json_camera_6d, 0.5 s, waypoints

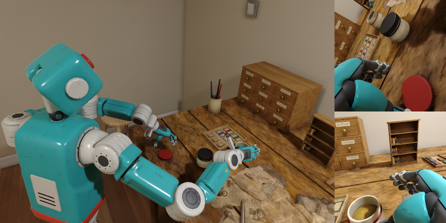R 283 130 835, 16 -5 99, 99 -4 -16, 63, tips 10 -8 81, 14 70 82, 3 70 83, -8 70 80, -19 69 67. L -9 129 875, 0 84 54, -98 10 -15, 63, tips 10 8 81, 14 -69 82, 2 -70 83, -8 -70 81, -19 -69 68. Camera 1403, -1 -84 -54
{"right": {"position": [0.283, 0.130, 0.835], "rotation": [-0.050, -0.998, -0.045, 0.986, -0.042, -0.164], "gripper": 0.063, "thumb": [0.010, -0.008, 0.081], "index": [0.014, 0.070, 0.082], "middle": [0.003, 0.070, 0.083], "ring": [-0.008, 0.070, 0.080], "little": [-0.019, 0.069, 0.067]}, "left": {"position": [-0.009, 0.129, 0.875], "rotation": [0.178, 0.533, -0.828, -0.984, 0.099, -0.147], "gripper": 0.063, "thumb": [0.010, 0.008, 0.081], "index": [0.014, -0.069, 0.082], "middle": [0.002, -0.070, 0.083], "ring": [-0.008, -0.070, 0.081], "little": [-0.019, -0.069, 0.068]}}

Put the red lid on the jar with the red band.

{"right": {"position": [0.288, 0.156, 0.874], "rotation": [-0.051, -0.997, -0.052, 0.984, -0.041, -0.172], "gripper": 0.063, "thumb": [0.010, -0.008, 0.081], "index": [0.014, 0.070, 0.082], "middle": [0.003, 0.070, 0.083], "ring": [-0.008, 0.070, 0.080], "little": [-0.019, 0.069, 0.067]}, "left": {"position": [-0.009, 0.149, 0.894], "rotation": [0.186, 0.530, -0.827, -0.982, 0.110, -0.151], "gripper": 0.063, "thumb": [0.011, 0.008, 0.081], "index": [0.013, -0.070, 0.082], "middle": [0.002, -0.070, 0.083], "ring": [-0.009, -0.070, 0.081], "little": [-0.019, -0.069, 0.068]}}
